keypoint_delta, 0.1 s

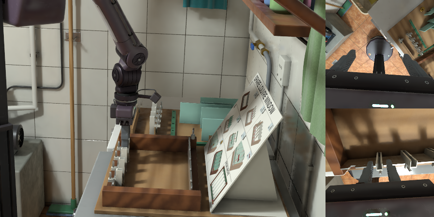R -87 587 1430, 0 100 0, -3 0 -100, 30. L -143 190 2021, 0 100 0, 68 0 -74, 110. Base. Camera 669, 1 32 95, 100 -4 0

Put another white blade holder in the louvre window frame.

R500496500 L500500500500500500500500500 B500500500
